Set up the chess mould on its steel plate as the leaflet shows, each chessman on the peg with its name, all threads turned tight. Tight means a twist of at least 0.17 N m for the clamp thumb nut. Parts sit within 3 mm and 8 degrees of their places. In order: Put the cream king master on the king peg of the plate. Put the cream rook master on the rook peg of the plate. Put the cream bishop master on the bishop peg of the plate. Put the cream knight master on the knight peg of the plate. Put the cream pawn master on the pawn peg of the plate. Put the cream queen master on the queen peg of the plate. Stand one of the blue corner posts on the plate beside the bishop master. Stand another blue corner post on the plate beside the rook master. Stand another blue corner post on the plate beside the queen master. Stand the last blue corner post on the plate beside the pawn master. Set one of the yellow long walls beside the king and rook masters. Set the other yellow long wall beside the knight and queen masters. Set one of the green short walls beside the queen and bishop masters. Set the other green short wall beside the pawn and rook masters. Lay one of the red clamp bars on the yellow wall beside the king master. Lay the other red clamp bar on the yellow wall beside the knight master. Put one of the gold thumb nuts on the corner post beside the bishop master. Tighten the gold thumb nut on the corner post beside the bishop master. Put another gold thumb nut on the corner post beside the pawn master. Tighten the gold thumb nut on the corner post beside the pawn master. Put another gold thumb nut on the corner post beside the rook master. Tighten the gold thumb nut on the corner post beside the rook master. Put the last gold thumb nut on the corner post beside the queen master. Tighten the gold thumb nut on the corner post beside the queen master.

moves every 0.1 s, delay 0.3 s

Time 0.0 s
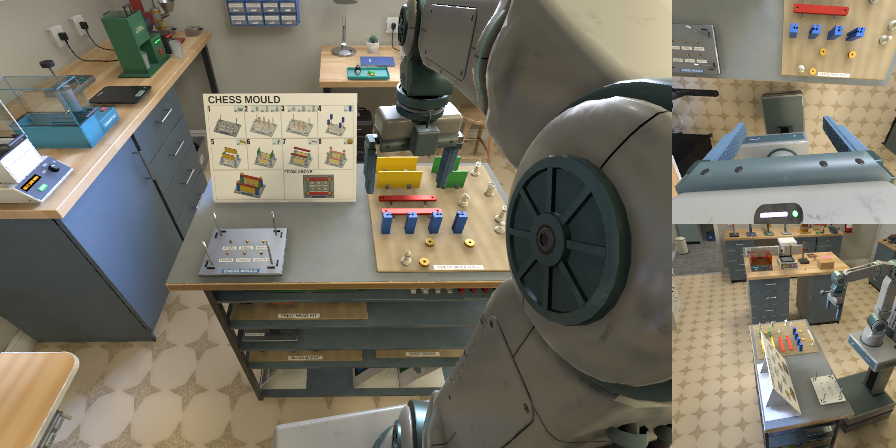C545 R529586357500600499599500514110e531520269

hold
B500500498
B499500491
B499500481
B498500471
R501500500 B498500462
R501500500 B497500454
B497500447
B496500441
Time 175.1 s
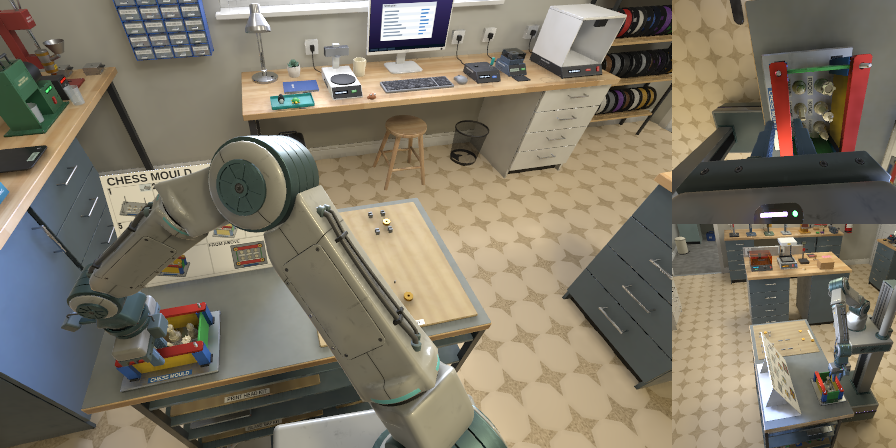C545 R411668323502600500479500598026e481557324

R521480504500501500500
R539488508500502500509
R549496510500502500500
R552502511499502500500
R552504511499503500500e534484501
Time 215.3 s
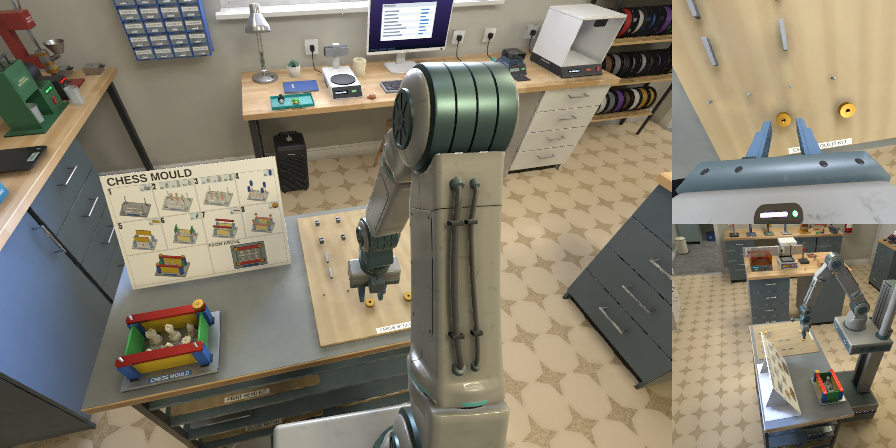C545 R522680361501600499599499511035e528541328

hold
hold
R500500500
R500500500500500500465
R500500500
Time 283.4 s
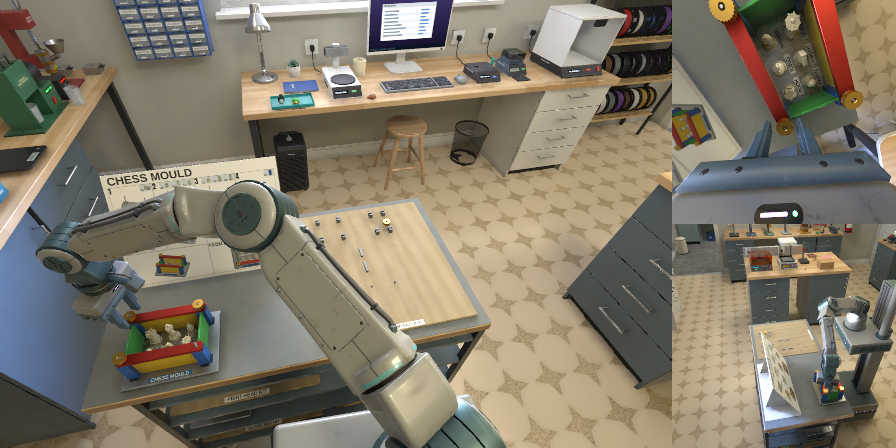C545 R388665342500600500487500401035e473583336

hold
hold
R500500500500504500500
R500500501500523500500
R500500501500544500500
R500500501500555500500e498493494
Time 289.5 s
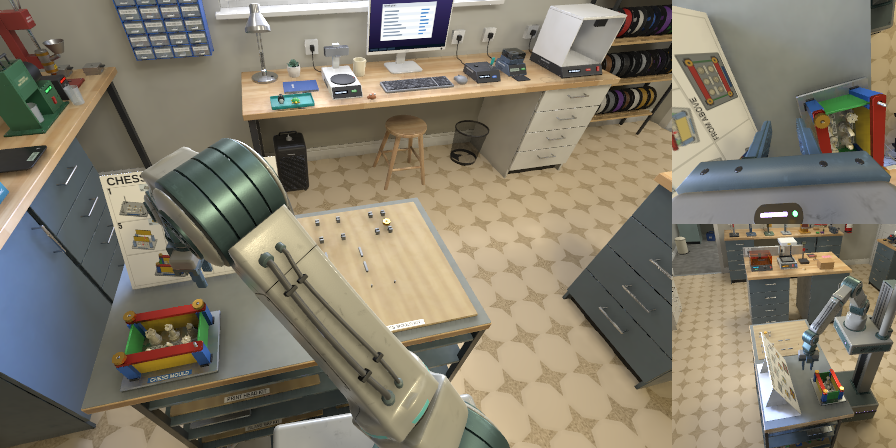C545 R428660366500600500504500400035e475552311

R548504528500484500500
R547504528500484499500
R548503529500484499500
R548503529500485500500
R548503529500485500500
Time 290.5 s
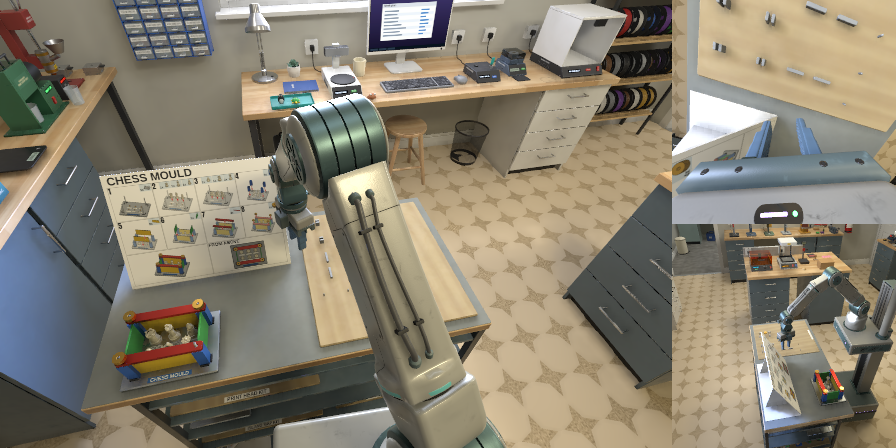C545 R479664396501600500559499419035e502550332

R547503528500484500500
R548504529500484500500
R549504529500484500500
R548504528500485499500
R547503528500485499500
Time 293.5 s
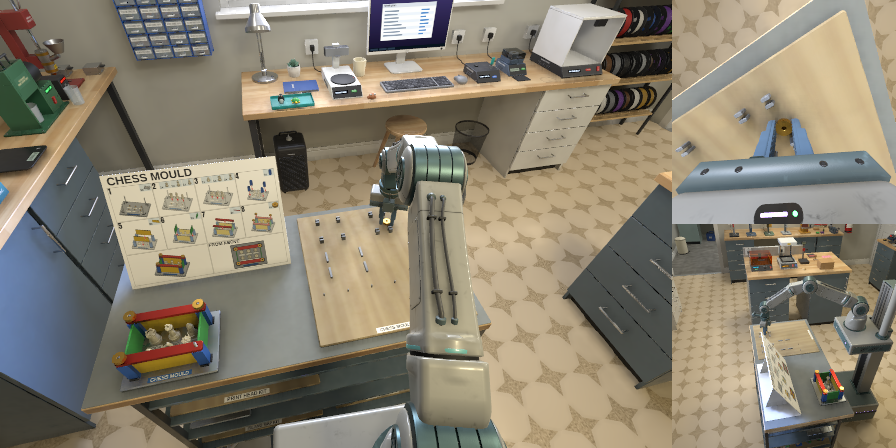C545 R541684433501600500597499477022e539580357

R498480498500497500500
R489472489500486500500
R479470480499473499500e501466483
R469477470499461499500e500465481
R464487465499452500500
R461493462499449500500
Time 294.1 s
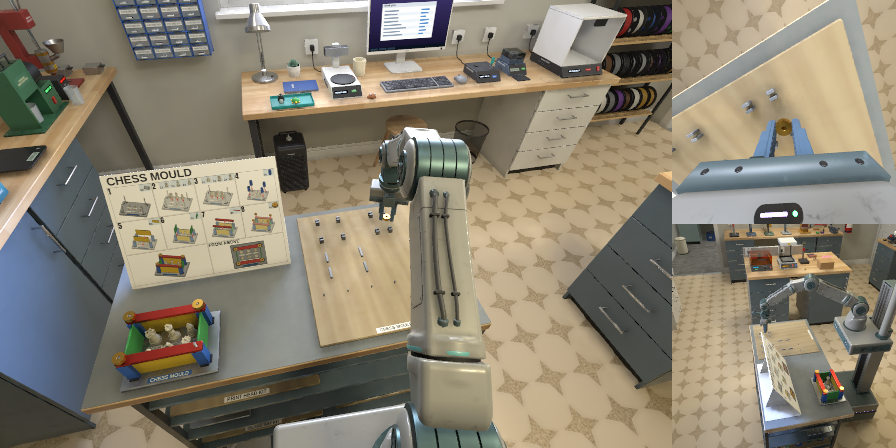C545 R539677432501600500599499485022e538574355

R460493462499448500500
R460493462499448500500
R461492463498449500500
R461492462498449500500
R460493462499448500500
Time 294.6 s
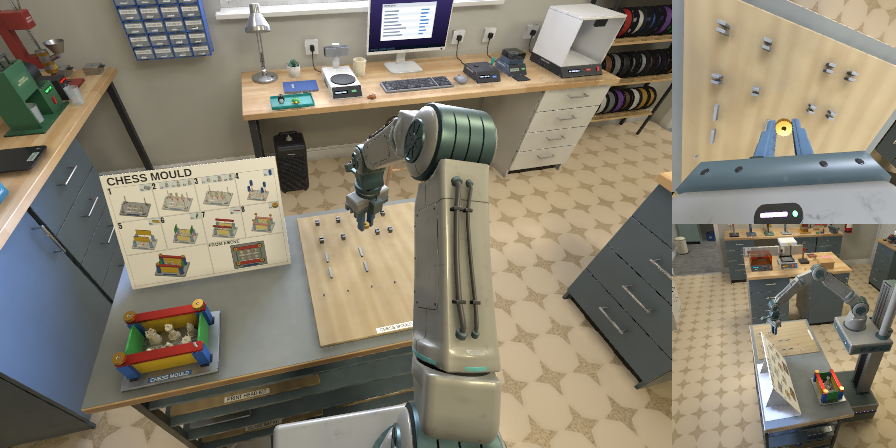C545 R520669414501600501575498566022e538558345

R460493462500448500500
R461492462499448500500
R461492462499449500500
R461493463499449500500
R460493463499448500500
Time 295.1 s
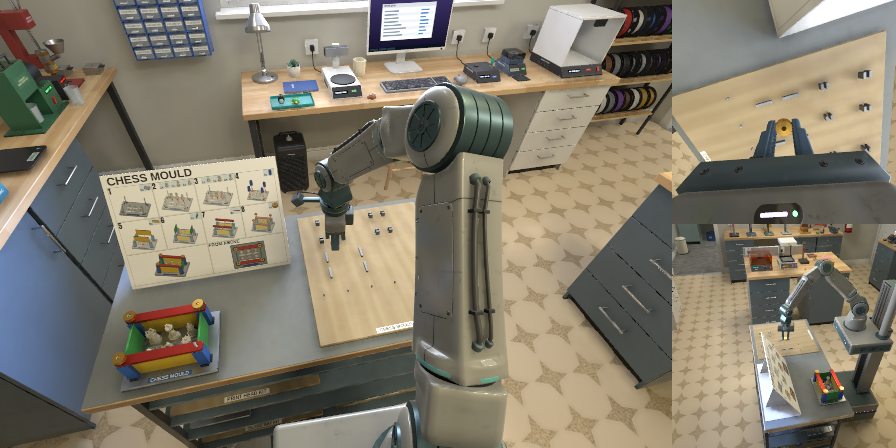C545 R496665391501600501479500598022e536548337

R460493462499448500500e496499500
R461493462500449500500e495501502
R461493462500449500500e493503503
R460493462499448500500e490505504
R460493462499448500500
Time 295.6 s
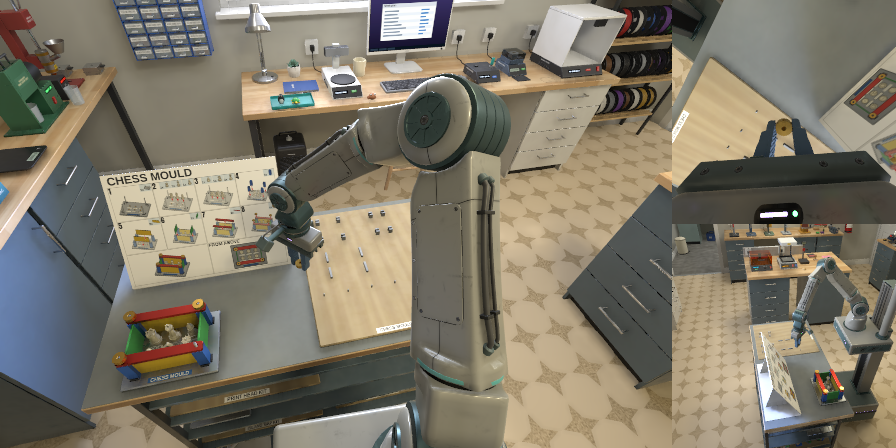C545 R477661373501600500411501547022e533547335

R461493462499449500500
R461492462499449500500
R461492462499448500500
R461493462499448500500
R461493462499449501500
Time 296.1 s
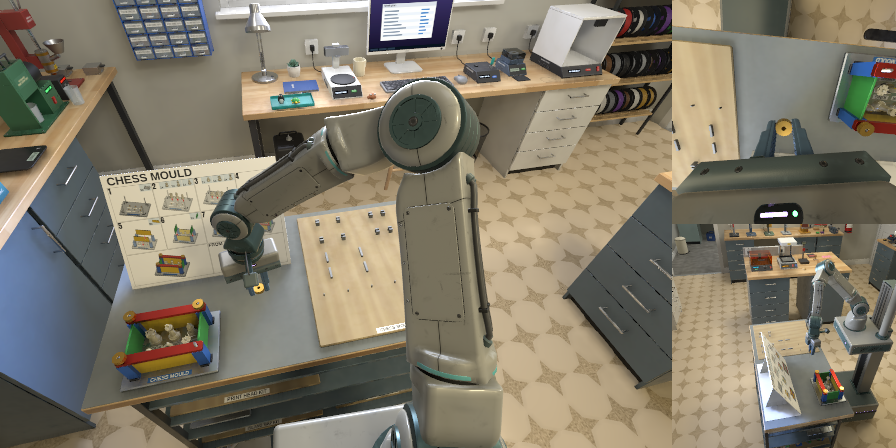C545 R454657351501600500416501445022e525551338

R462494463500450501500
R468501469500458500500
R476509477500468500500
R487515488499482500500
R496515496
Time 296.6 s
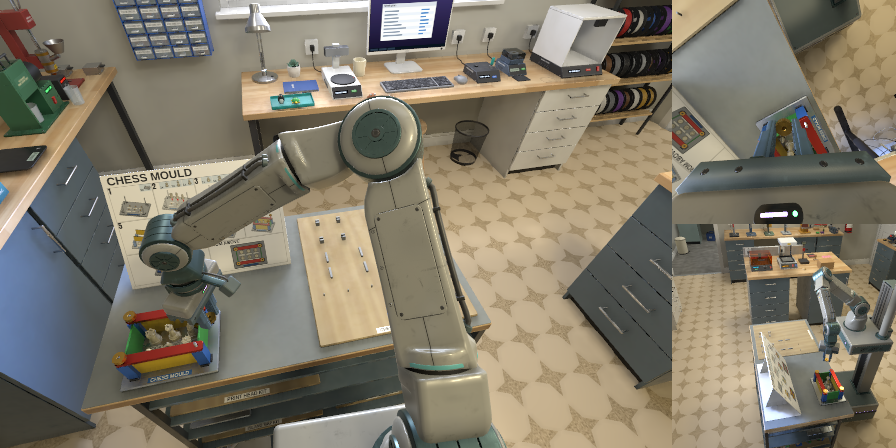C545 R435653333500600500487500401022e514557342

R500510500500500501500
hold
hold
hold
R500504500
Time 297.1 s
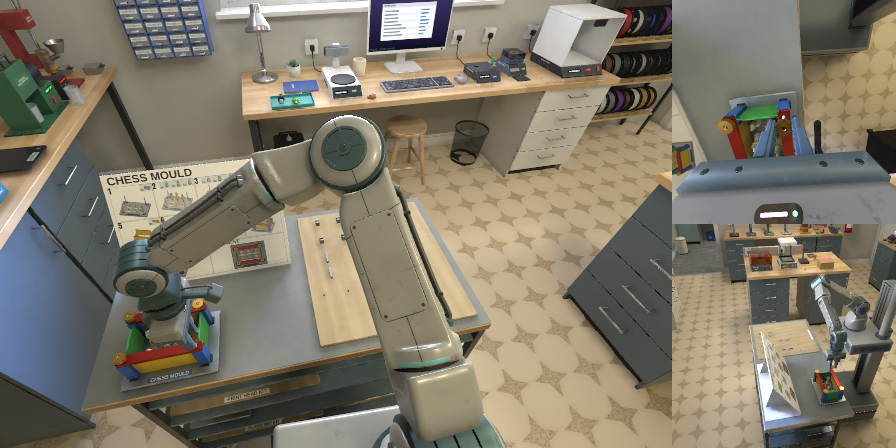C545 R428659327500600500518500402022e506564344

R500507500
R500508500e497506503
R500507500e498506503
R501507500e498504502
R500507500e497503501
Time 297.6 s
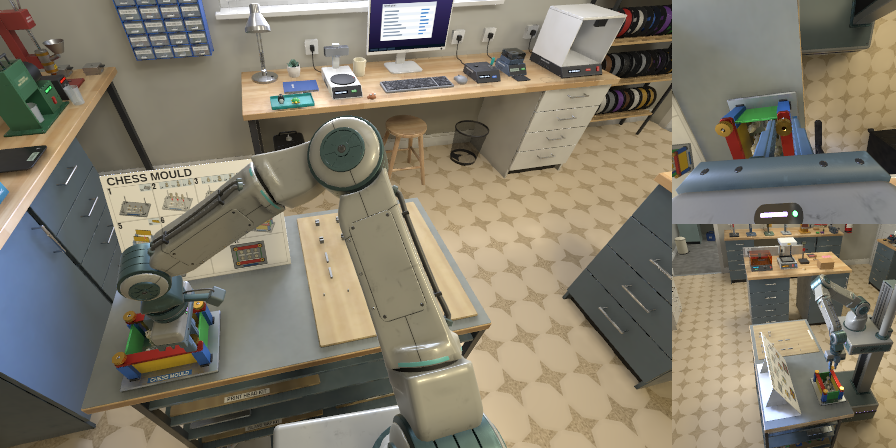C545 R428661327500600500517500401022e506564345

R500504500e498502501
R500502500e499502501
hold
hold
R500502500501525500500
R501502500501549500500
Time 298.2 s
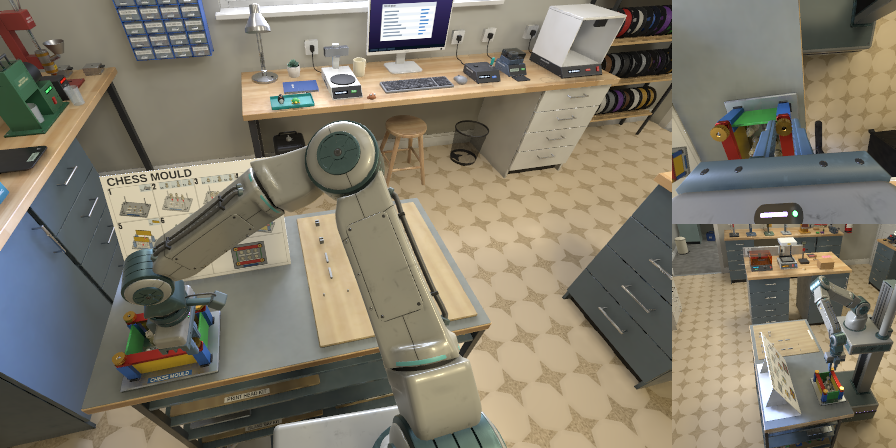C545 R428664327500600500517500401022e504567346

R501501500500559500500
R501501500500560500500
R501501500500561500500e493484483
R501501500500560500500
R501501500500560500500
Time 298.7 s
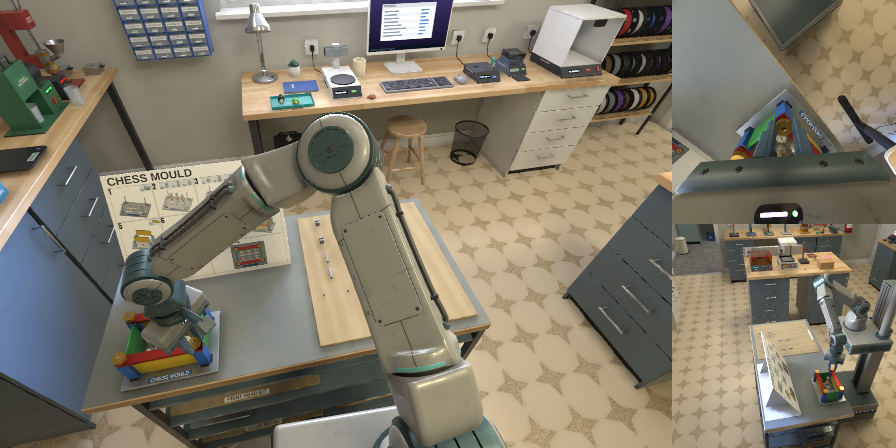C545 R428664327500600500442500418022e502559339

R501501500500560500500
R501500500500560500500
R501500500500560500500
R501500500500560500500
R501501500500560500500
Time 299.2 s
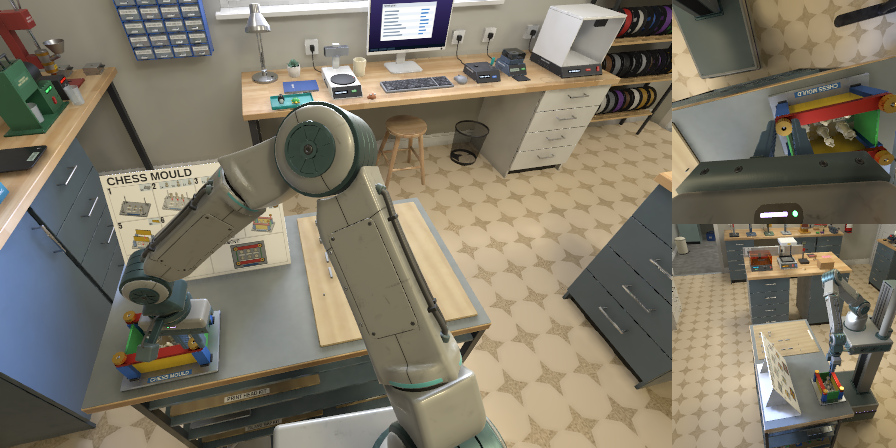C545 R429664327500600500401500516022e497551329

R500501500500559500500
R500501500500559500500
R500501500500560500500e491493483
R500501500500560500500
R500501500500559501500
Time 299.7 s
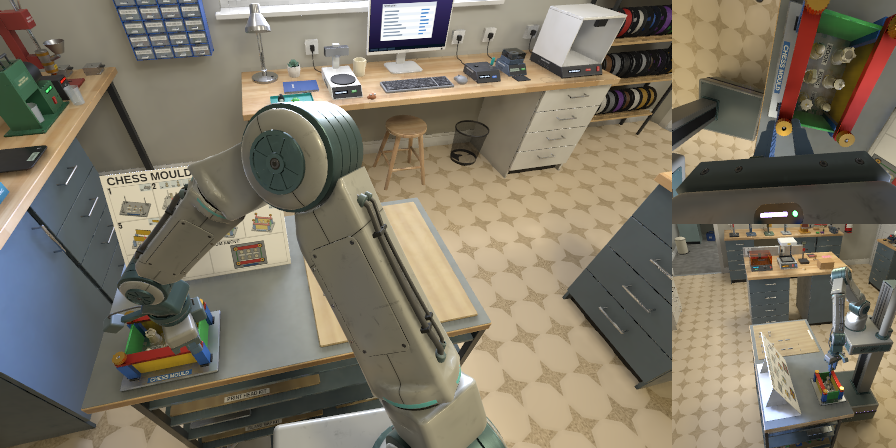C545 R429664327500600500459500591022e493546320

R500501501500559501500
R500501501500560500500
R500501501500560500500
R500501501500559500500
R500501501500559501500
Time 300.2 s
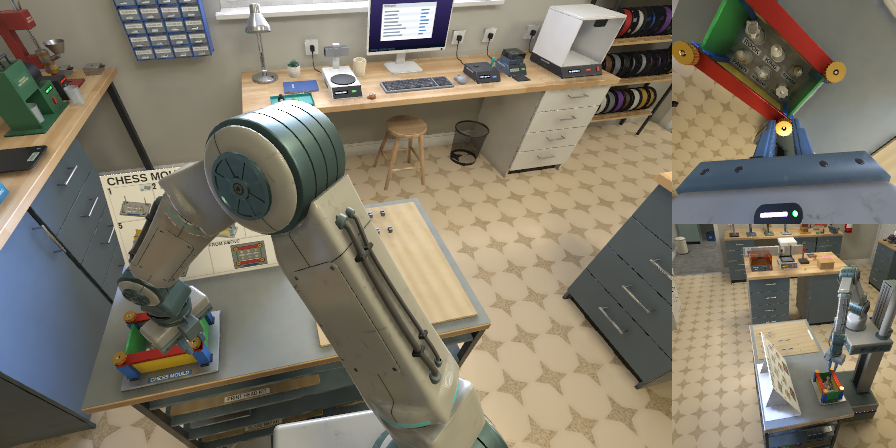C545 R429665326500600500564500577022e488542311

R500501501500559501500
R500501501500560501500
R500501501500560501500
R500501501500559501500
R500501502500559501500
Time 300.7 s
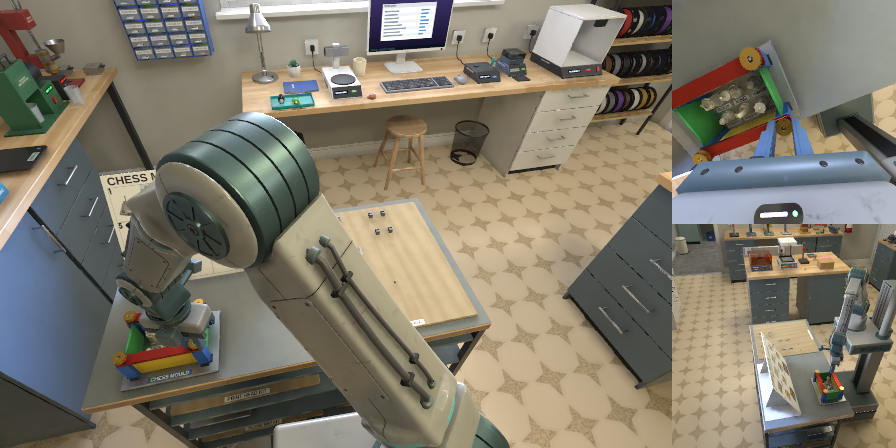C545 R429665326500600500594500467022e481541299

R500501502500560501500
R500501502500560501500
R500501502500559500500e491502485
R500501501500559500500
R500501501500555500500e485507475
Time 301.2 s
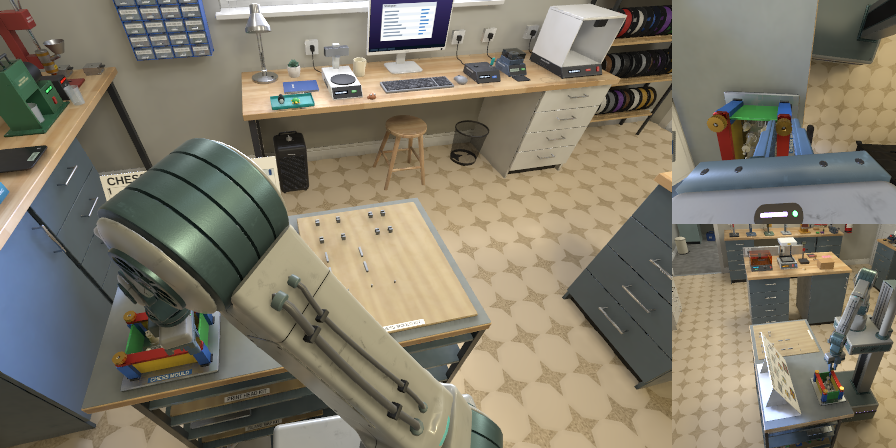C545 R429665326500600500512500401022e476542289

R500500501500535500500
hold
R500500501500502500500
hold
hold
